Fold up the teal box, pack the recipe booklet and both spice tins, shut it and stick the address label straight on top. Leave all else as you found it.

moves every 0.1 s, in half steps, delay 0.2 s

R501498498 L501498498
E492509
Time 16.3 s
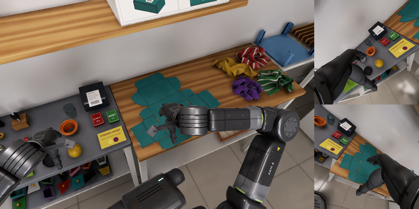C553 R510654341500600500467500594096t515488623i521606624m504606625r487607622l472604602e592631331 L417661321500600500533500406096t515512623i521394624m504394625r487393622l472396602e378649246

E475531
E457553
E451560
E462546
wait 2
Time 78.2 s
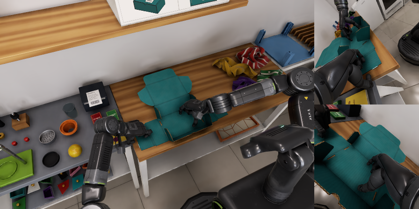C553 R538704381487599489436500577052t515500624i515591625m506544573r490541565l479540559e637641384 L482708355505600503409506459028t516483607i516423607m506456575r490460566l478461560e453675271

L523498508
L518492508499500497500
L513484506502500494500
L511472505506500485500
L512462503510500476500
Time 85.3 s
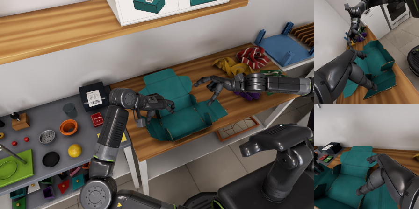C553 R554676397434571476462495592096t515488623i524606624m506606625r490540566l479540559e674651378 L504674365516599507410517459096t515511623i523398625m506394625r490460566l478461560e457663288

hold
hold
hold
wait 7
R498500499497500507500 L522498505503500503500t500499500i501498499m500502500
R494500499492500514500 L541500511506500507500t500496501i501499500m500503501r500500499
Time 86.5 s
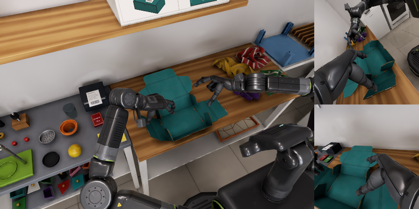C553 R554676397434571476462495592096t515488623i524606624m506606625r490540566l479540559e674651378 L504674365516599507410517459096t515512623i523398626m506394625r490460566l478461560e457663288

R494502499488498519500e506516502 L552502516507500509500t500486503i500504501m500508501r500499498l501500498
R496502500488498519500 L550506515506498511500t500494501i500501499m500505500r500499500l501500500
R496504498488498519500 L547508512506498511500m500504499r500500501
R494504498488498519500 L545510511507498509500t500499500i500498500m500501500r500500501e508488517
R494506498488498519500 L542512509507500509500t500486501i500505501m500507500r500500498l500500498e508490517
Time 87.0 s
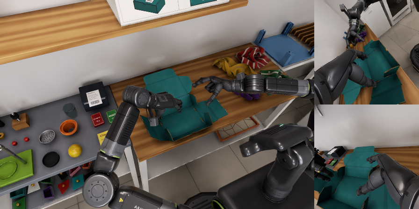C553 R552676397425559469461498592096t515488623i524606624m506606625r490540566l479540559e676655379 L515675369508599511409512459087t515503625i523402626m506401625r490459566l479461560e459661292

R496506498488498519500 L537514510507500509500t499496500i500504500m500505500r500500499l500500499e508492517
R496506498488500519500 L532516507507500509500m500504500r500500501e507494514
R496508498488500519500t500501500m500499500 L528516506507500509500t500502499i500502498m500504500r500500501l500500501
R496508498489498519500 L522518505507500509500t500499500i500495499m500503500
R498510499488498519500 L516522503507498509500t501488500i500501501m500507500r500500498l500500499
